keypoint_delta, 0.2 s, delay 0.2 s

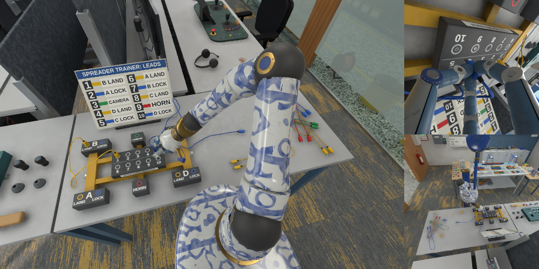R -189 677 392, -64 76 -5, -76 -64 -4, 5, tips 0 -7 145, 11 5 146, -12 5 146. Base. Camera 1583, 0 81 58, 100 0 0

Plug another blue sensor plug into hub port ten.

R501507499496497501504504501t500501499i480496489m519496490 B500500500
